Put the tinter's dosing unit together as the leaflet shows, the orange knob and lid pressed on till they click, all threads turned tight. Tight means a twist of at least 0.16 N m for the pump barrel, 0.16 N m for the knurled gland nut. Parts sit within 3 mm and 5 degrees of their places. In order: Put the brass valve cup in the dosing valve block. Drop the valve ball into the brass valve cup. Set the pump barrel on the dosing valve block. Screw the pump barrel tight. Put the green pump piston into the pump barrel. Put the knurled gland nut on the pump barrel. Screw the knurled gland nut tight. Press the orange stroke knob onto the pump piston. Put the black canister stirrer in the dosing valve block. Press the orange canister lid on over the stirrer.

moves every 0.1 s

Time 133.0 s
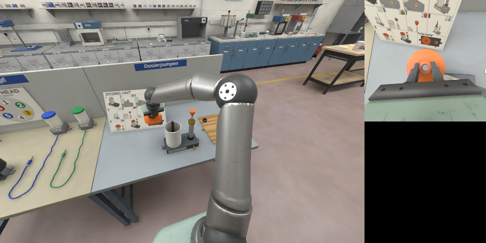C540 R456623404479586547591500541030e533543324 E483541

R537465493500505500500
R539477488500505500500
R541487483500505500500
R539496482500504500500
R536503483499503500500
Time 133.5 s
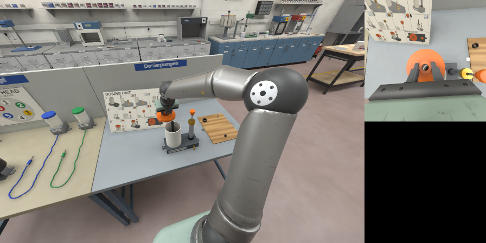C540 R477615396482585549594500533030e542533305 E483541

R527507487
R517509492
R509510496500500499500
R504509498
R501505499
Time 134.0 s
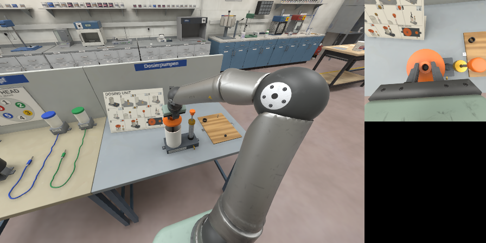C540 R484619393484586549595500532030e545531299 E483541

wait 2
R500500500
R500501500
R500506500
R500510500
R500509500
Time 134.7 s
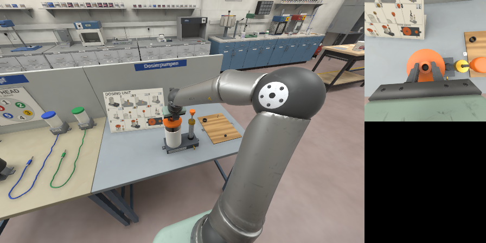C540 R484622393484586549595500532030e544531300 E483541

R500506500
R500506500
R500507500
R501510500
R500514500
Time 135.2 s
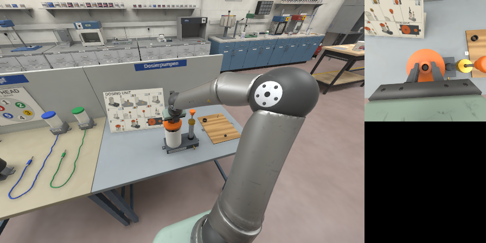C540 R485626393484586549595500532030e544532302 E483541

R500516500
R500515499
R500511500
R500508500
R500507500
